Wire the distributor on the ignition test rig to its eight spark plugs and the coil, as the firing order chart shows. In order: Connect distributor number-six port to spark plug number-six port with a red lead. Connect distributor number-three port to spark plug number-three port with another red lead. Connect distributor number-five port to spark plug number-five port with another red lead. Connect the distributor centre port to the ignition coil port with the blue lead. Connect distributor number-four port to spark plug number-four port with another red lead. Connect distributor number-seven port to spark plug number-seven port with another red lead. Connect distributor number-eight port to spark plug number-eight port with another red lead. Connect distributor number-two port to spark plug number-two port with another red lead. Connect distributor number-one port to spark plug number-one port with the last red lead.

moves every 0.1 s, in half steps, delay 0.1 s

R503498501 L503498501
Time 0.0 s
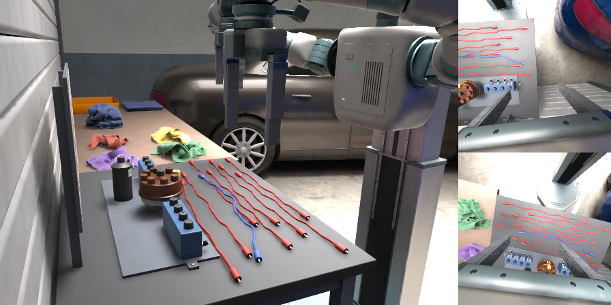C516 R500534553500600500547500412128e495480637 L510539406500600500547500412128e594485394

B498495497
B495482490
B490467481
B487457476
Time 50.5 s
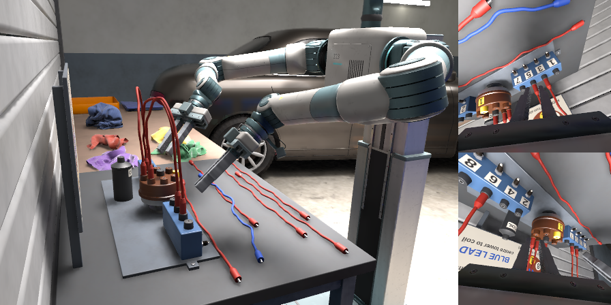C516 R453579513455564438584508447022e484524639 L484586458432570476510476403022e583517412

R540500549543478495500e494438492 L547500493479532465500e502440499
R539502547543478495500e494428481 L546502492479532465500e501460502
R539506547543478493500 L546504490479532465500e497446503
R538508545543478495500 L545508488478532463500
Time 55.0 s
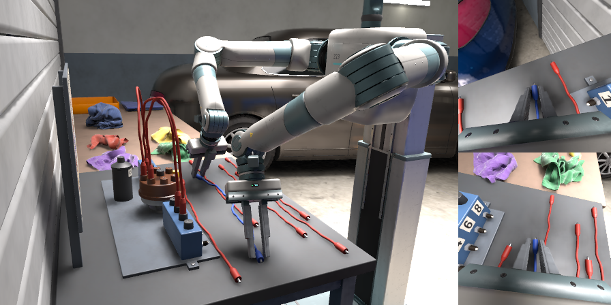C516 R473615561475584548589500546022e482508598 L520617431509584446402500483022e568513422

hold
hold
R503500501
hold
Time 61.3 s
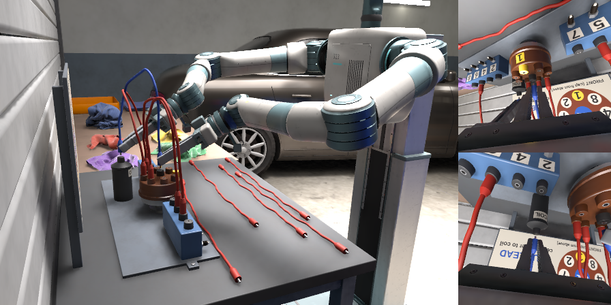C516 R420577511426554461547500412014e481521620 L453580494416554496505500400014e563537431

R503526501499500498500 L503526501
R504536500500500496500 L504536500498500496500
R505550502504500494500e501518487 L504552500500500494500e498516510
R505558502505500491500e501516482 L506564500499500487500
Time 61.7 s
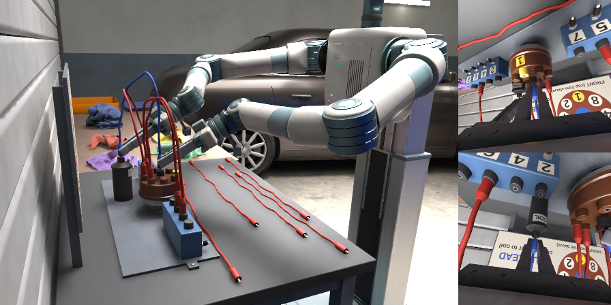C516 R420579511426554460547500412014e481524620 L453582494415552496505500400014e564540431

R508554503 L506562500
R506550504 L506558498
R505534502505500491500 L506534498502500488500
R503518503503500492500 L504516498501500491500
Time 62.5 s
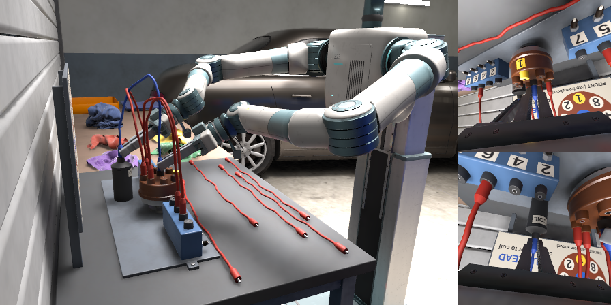C516 R420580511425553460547500412014e481524619 L453584494415552496505500400014e563540431

hold
hold
hold
R503494501501500502510 L504494498498498501510
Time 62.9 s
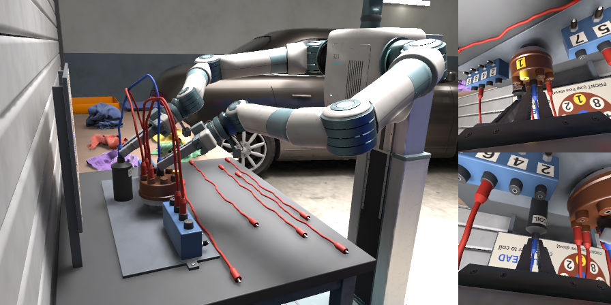C516 R420580511426554460547500412014e481523620 L452584494416554496505500400014e563539431

R503494501501500502508 L504494498498498501508
R505498502
R504502500500500500500 L503498501500500500500
R505502502 L503498501
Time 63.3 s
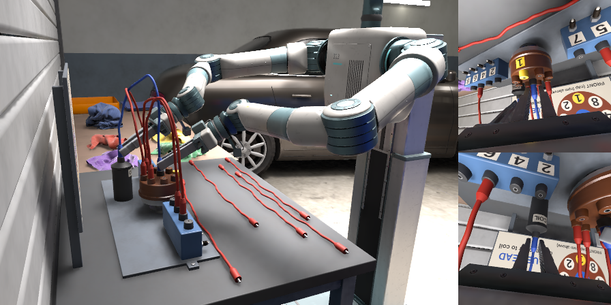C516 R420579511426554461547500412022e481523620 L453583494416554495505500400022e563539431

R516496508 L516490502
R535488518e500492515 L531482502499502498500
R557480528e501490528 L553470502494508490500
R574476537e502486540 L569464500487514479500
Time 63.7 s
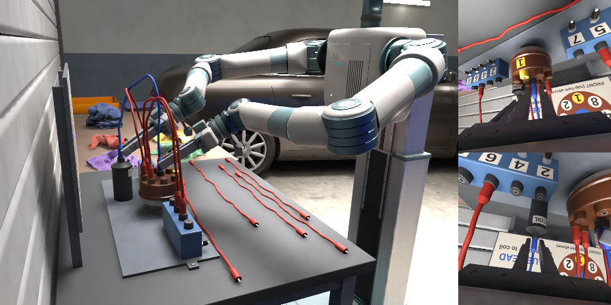C516 R422579512426554461547500412022e481523621 L454582494416554496505500400022e564539430

R585474543e503490544 L581466497481520471500
R588472546e504490546 L588474494477522466500
R586474545507496497500e503478538 L589484491477524464500
R583476544515490494500 L588494487477522464500
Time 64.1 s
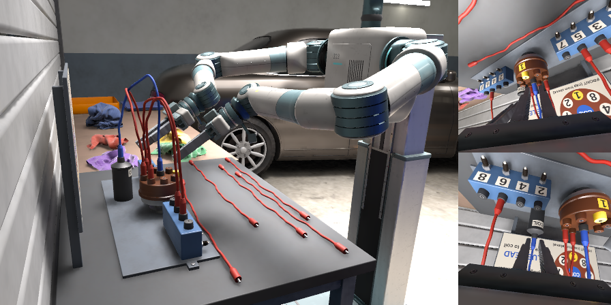C516 R434576518426554460547500412022e481521628 L466577494423564498495492400022e566528425

R578482541526482489500 L583502485479522465500
R574488543534476488500 L577508483479520465500e509440485
R570494544540472486500 L573512483482520466500e507446491
R569498545541470485500 L568514482483520468500
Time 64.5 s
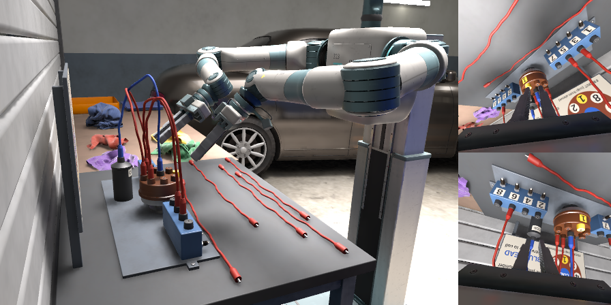C516 R447573525431561461554508416022e482515634 L479577492436577498481482404022e568517422

R566502549541470485500 L570518482481520469500
R566508549541470483500e505440513 L568518481481518469500
R562514550541472483500 L568520481481518469500
R560518551541472483500 L568518481481518469500
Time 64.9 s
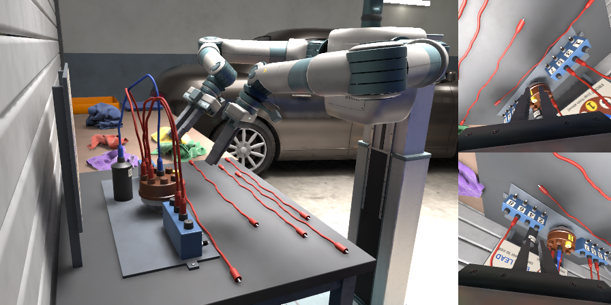C516 R457573533442574466568521430022e482505638 L490580489450587496467477409022e569510421

R558522552541472485500 L568518482481520471500
R557526554541470485500 L570520482481520471500
R554526553541470485500 L568520482481520471500
R554528553541470485500 L568520481481518469500
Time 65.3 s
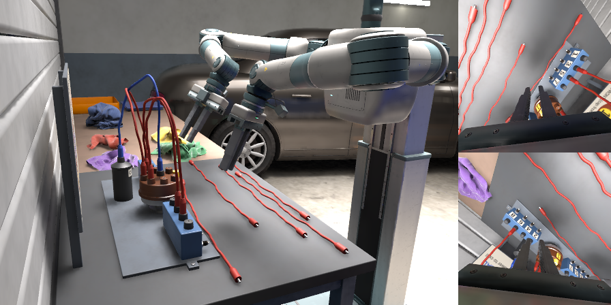C516 R466577541453585476580529447022e483498639 L501583486464593492453474415022e569506421

R554528553541472485500e500472478 L568518481481518469500e487480510
R554528553541472485500 L568518481481518469500e486482512
R554528553541472485500 L570518480481518471500e488486512
R554528553541472485500 L568518481481518471500e486492512
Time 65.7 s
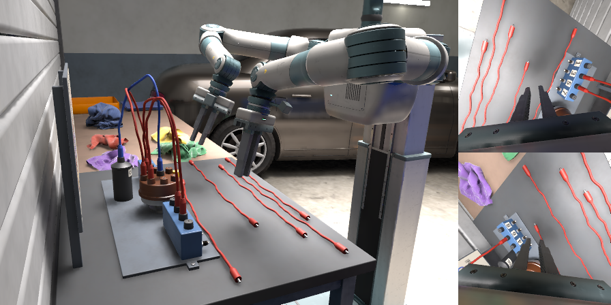C516 R474581550463592489589532468022e483494637 L511586483479597485440475424022e568503422

R554528553541472485500 L570520482481520471500e483496516
R554528553541472485500 L568520481481520469500
R554528553541470485500 L568520482481520469500
R555530555541472485500 L568520481481518469500
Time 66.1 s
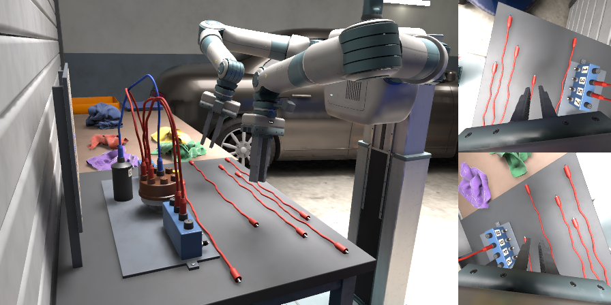C516 R483586558471596506595530490022e483491631 L522590480493597476429478433022e566502424

R553530554541470483500 L568522481481518471500
R553530554541472485500 L567524479481518471500
R548534554541472485500 L564528478481520471500
R546538553541472485500 L560532477481520469500
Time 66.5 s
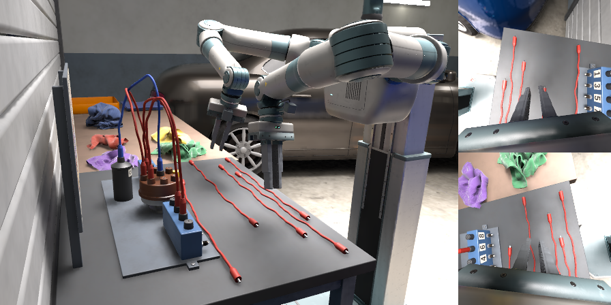C516 R491591567476594523597521512022e482492624 L533593477506594467419485443022e563503426

R539544551541472485500 L555538475481518469500
R532548552540472486500 L548542474481518471500
R522554547534476488500 L539548473484516476500
R513558542526480489500 L532550474488512481500
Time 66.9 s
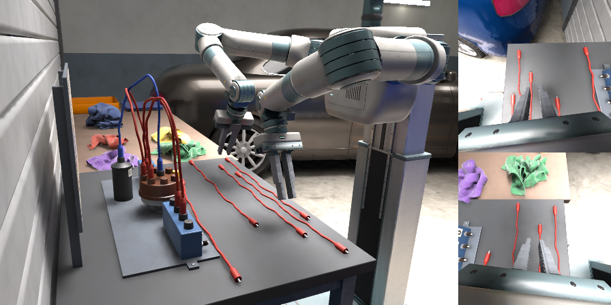C516 R497598576478589541595509531022e481496615 L542599473517588456412494453022e559507430

R503552533517488493500 L523546477493508488500
R497544525e499530492 L517540482
R498528516 Le500510500
L504512494
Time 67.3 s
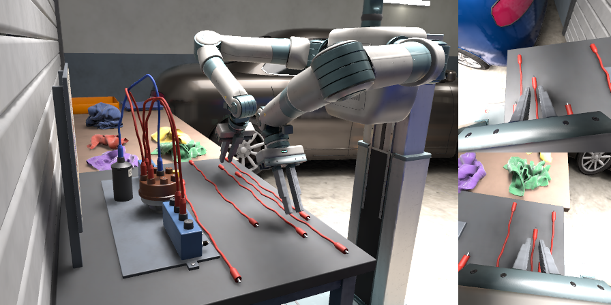C516 R498607582479584549592500540022e481503611 L546607469522584451409500458022e557512431

hold
hold
hold
R498502510 L505504491
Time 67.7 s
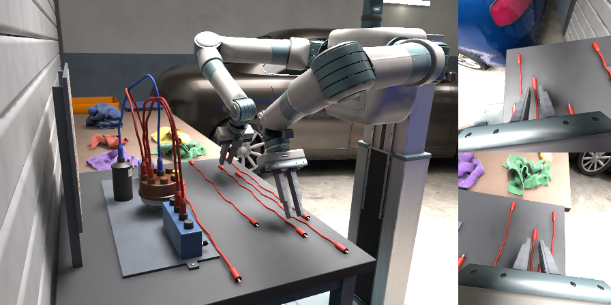C516 R498609582479584549592500540022e481504611 L546609468522584450409500459022e557512432

R493508520 L510508483500502500500
R488514533e499520539 L516514470
R485518543e500538556 L518518465500504500500e517506484
R485522541503500501500e501540554 L516522465498504501500e525512477
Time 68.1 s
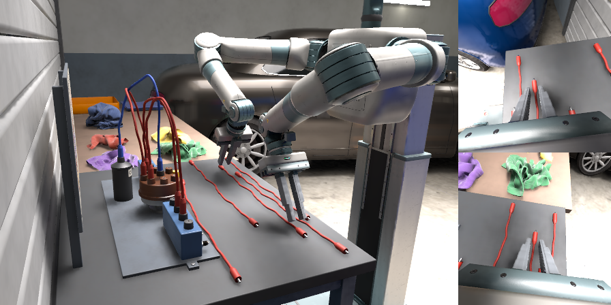C516 R496610586479584549592500540022e480505614 L547611465522584450409500459022e559513430

R487526536 L514524470e517514484
R491524521 L509524481e512518488
R498524510 L506526489500502500500
R499516503 L503518497
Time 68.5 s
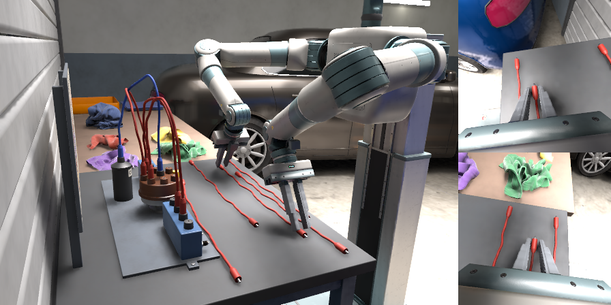C516 R494615591478584550592500540022e480511621 L549615461521584449408500461022e562515427

R501512502 L502512499
hold
hold
hold
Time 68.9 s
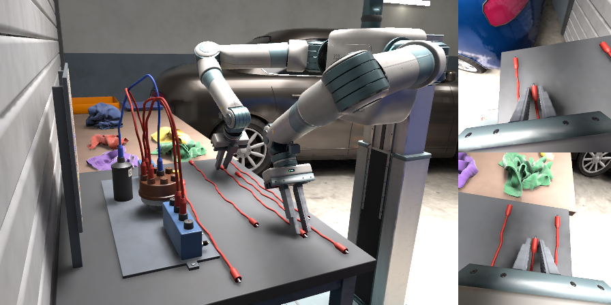C516 R494617591478584550592500540022e480513621 L549617460521584449408500461022e562517427

R503500501500500500478 L501500502500500500478
hold
hold
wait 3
R499486498 L497484499501500502500
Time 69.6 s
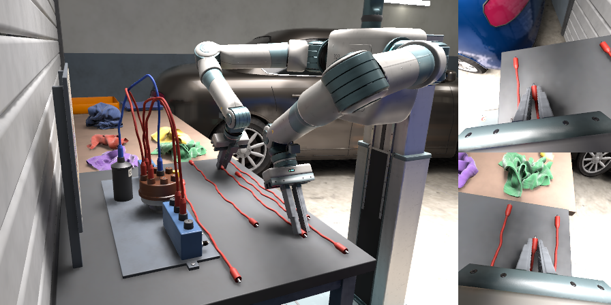C516 R494617591478583551592500540014e480513621 L550617460521583449408500461014e562517427

R497470497496502502500 L493466499502498504500
R492452492487510505500e503458527 L487446501507492512500
R494442490476518510500e505452554 L485434506513486521500
R490438487469524513500 L480430508519482529500
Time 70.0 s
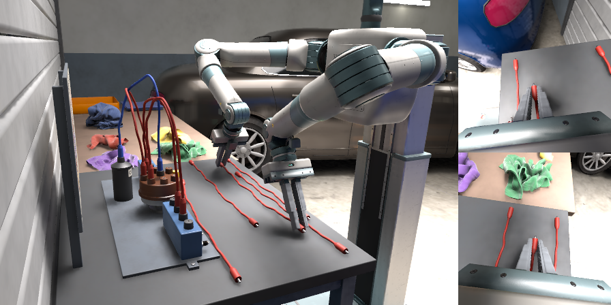C516 R493612590478585548593503537014e480510623 L548612460519585451409498460014e563514426

R488438486463528515500 L476430505522478532500
R482440483461530516500 L469432504523478534500
R478442483461530516500 L465434504523476534500
R475446480461530516500 L461438505523476534500
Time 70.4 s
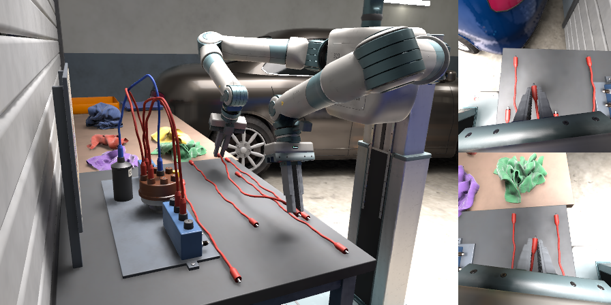C516 R491603588478591534596516521014e482503635 L544601461509593463415487448014e573506418

R470450480461530516500 L457444505523476534500
R469452476459530517500 L453448507523476534500
R465456473459530517500 L449452508521478535500
R463460468459530517500 L446456511521478535500
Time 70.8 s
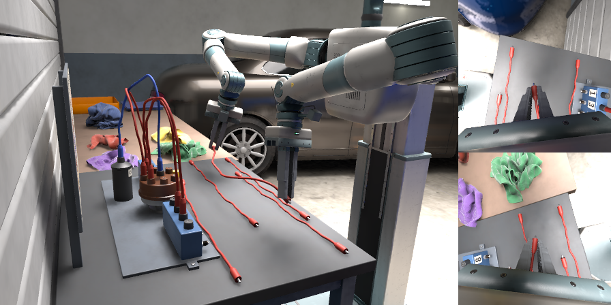C516 R486595584474595517596527500014e485499648 L536592462495597475426479435014e584502412

R461464464462530518500 L441462514523478536500
R461470458462530518500e512504534 L437466520523476536500
R462474451462528518500e508508520 L433470526523476536500e516508491
R463476442459528517500 L429470534523476534500
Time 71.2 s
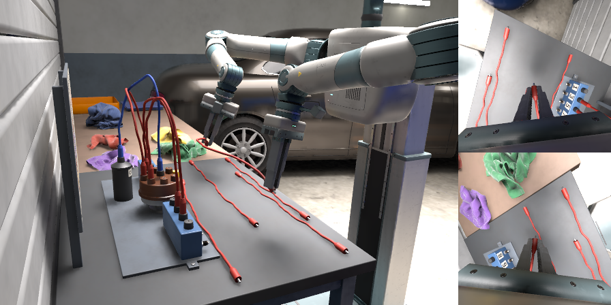C516 R479589578467594502592533477014e488500656 L527586464478596485440475424014e591502408

R465476437459528517500 L428470541523478536500
R465478432459530517500 L426470546523478536500
R468480429459530517500 L423470549522478537500
R469480426459530517500 L424472551522478537500
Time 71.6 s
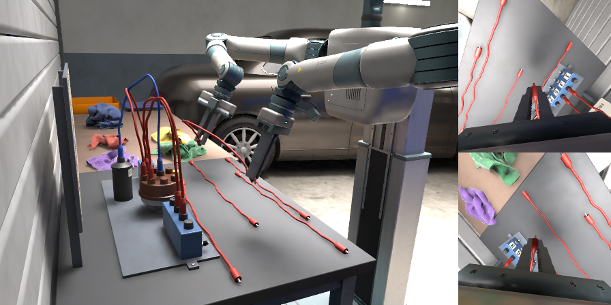C516 R474586568458590487583533455014e489502657 L515581470462592493456475414014e591504408

R469480426459530517500 L422472552522476537500
R468480427461530516500 L423474549523476536500
R465480430462530518500 L421474546523476536500
R461484436460528519500e488538466 L424476540523478536500e472540516
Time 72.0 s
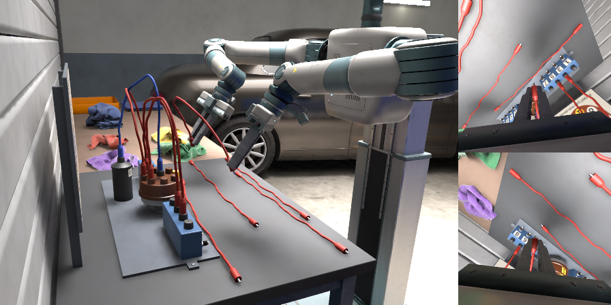C516 R468583556447582477571527435014e487508653 L502577478445583497473478406014e586509410

R458486441460528519500e491544467 L425480533523478536500
R453488450460528519500e494548474 L425482527522478537500
R451492455459530517500e496558474 L426486520521478535500
R447496461459530517500e498562475 L424492514521478535500
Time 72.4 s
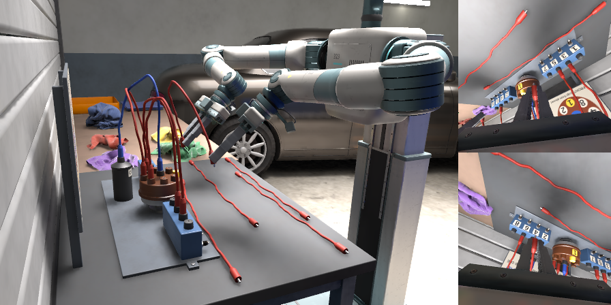C516 R461581546436570470557518420014e485514648 L489574483430572498488486402014e582516413

R443500463461528516500e499560477 L422496511523478534500
R435508464468524516500e499558472 L414504506519480531500
R425514464475520513500e499550470 L403512501514484524500
R421522466484512509500e498536468 L398520499509490516500
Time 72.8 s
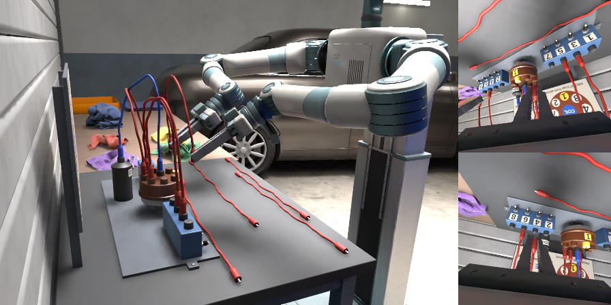C516 R451582540425558467543504410014e485524644 L475574484419558497502497400014e578526416

R422528468e496522469 L400526498
R438528476 L419528499
R456522483 L444524500
R479512491 L471514499
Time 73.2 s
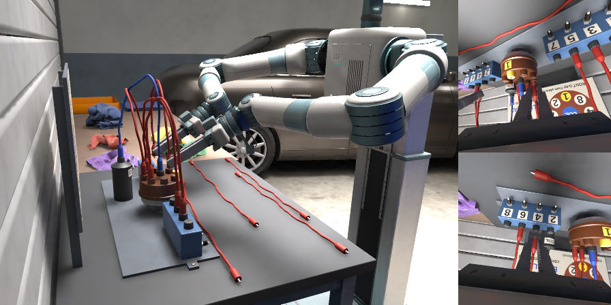C516 R439587535423555468539501408014e484528639 L460579484416555496505500400014e572532422

R492504497
L500500500
hold
hold
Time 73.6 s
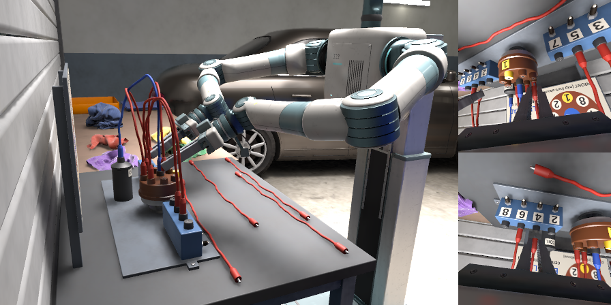C516 R437588534423554467539500408014e484529638 L457580483416554496505500400014e570533423

R500504500 L500506500
R500508500 L499510498
R500512500 L499516498
R502514499 L502516499
R502516499 L502516499
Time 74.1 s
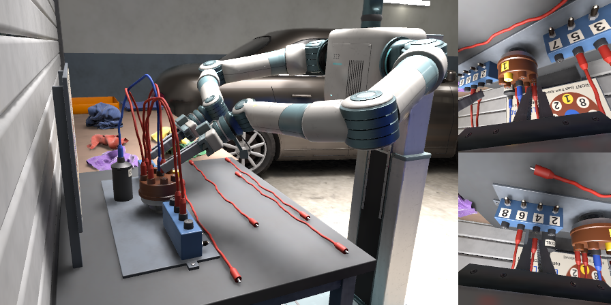C516 R437589534423554467539501408014e484530638 L457582483416554496505500400014e570534424

R503518501 L503518501
R503526501499500498500 L503526501499500498500
R503538501500500496500e501514493 L504540500500500496500
R503550501501500493500 L504556500501500491500
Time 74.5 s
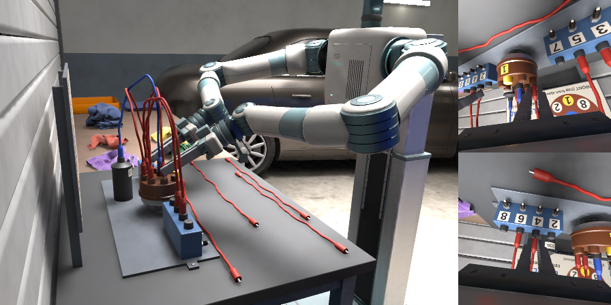C516 R437591534423554467539500408014e485532638 L457584483416553496505500400014e570536424

R504558500504500490500 L504564498500500489500
R504554500 L504564498e493512509
R504552500 L504554498
R503536501505500491500 L502538499500500489500
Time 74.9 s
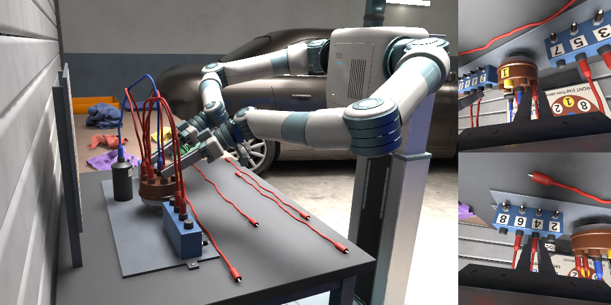C516 R437593534422553467539500408014e485533637 L457586483415553495505499400014e571539425

R502518499504500494500 L502520499501500493500
R500506500502498495500 L499508498
R500498500501498497500e498490501 L499500498500500496500
R500496500 L499498498
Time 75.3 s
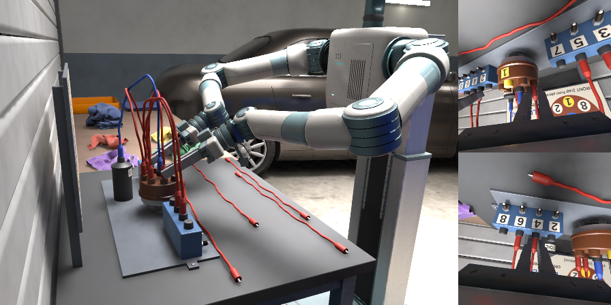C516 R437593534422553468539500408014e485534637 L457586483415553496505500400014e571538424

hold
hold
hold
R502496499500500500510 L501498497500500500510
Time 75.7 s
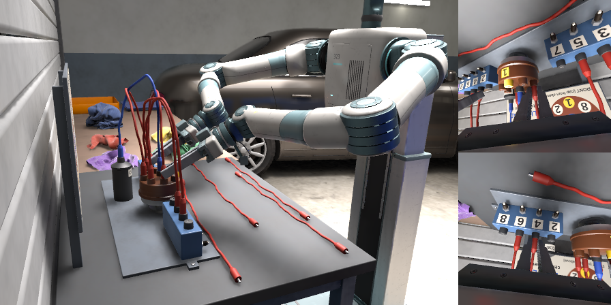C516 R437593534423554467539500408014e485532637 L457586483416554496505500400014e571537424

R502496499500500500508 L501498497500500500508
hold
hold
hold
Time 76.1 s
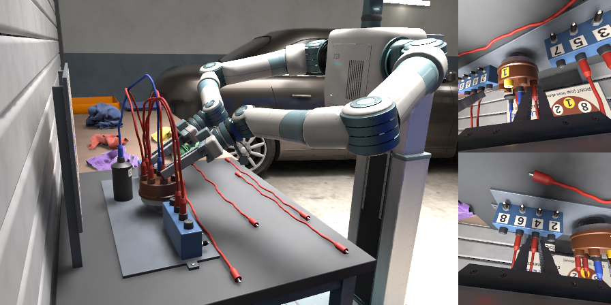C516 R437593534423554467539500408022e485532637 L457586483416555496504500400014e571537424

hold
R508494503 L510492502
R516488506 L523484503
R529480512504498498500 L542474502497502497500e512474482
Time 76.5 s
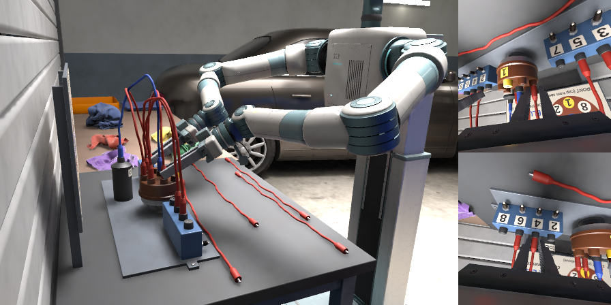C516 R437593534423554467539500408022e485532637 L457586483416555496505500400022e571537424

R542472517513490495500 L561466501491508489500
R553468519522482491500 L576464496487514479500
R559468523530476490500e494434516 L585468495483518470500
R563474522536474487500 L589476491480520467500
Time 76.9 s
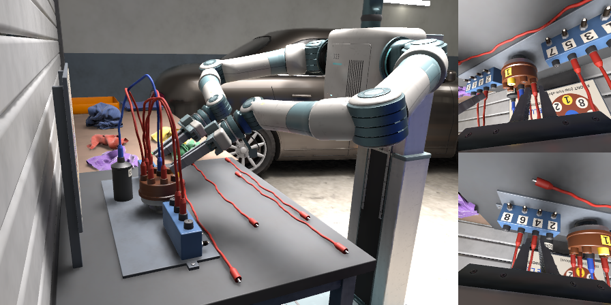C516 R441590536424557467542503409022e484528640 L463582483418557496503497400022e573531420

R566480523537472485500 L592484486479522465500
R567486522539472484500 L594494481479522465500
R569490521539470484500 L593502479479522465500e527432476
R570494518539470484500 L592510477479520465500e521440483
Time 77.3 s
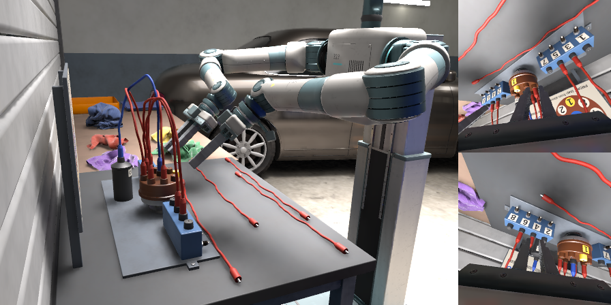C516 R452586540435569469557518420022e484517642 L479578481430571498488486402022e577518416

R570498518539470484500e495464487 L591514475479520465500e520446485
R569504519539472484500 L590518471479520465500
R569508519537472485500e495452467 L588518472481522465500
R570510517537472485500e492442460 L588518472481522465500
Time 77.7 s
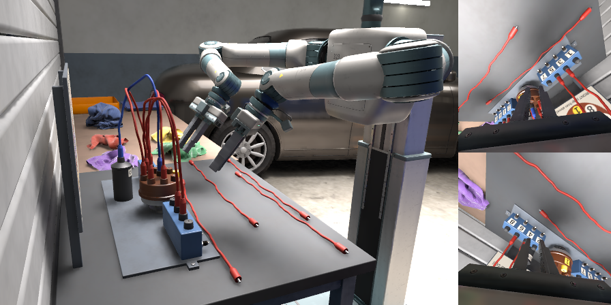C516 R462585542444579474569527433022e483510640 L492580478442582497476480405022e581509413

R570512517537470485500e493446453 L588518472481522465500
R570512518539470484500e493460453 L588518472480520467500
R570514518539470484500 L588520472480520467500
R569512519539472484500 L589520474480520467500
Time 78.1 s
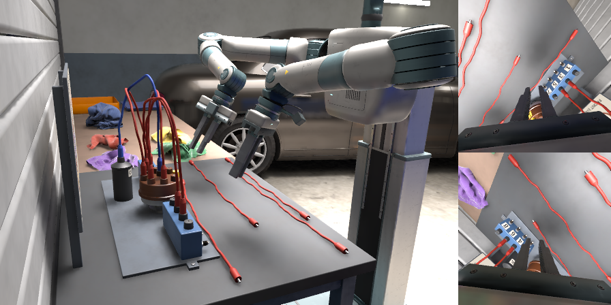C516 R473587545454587483581533452022e482502634 L506583474458591494460476411022e584504411

R570512517539472484500 L589520474479520465500
R568512517540472486500 L588518472479520465500
R568512517538470487500 L588518472479522465500
R568512517537470485500 L588518472479522465500e493484505
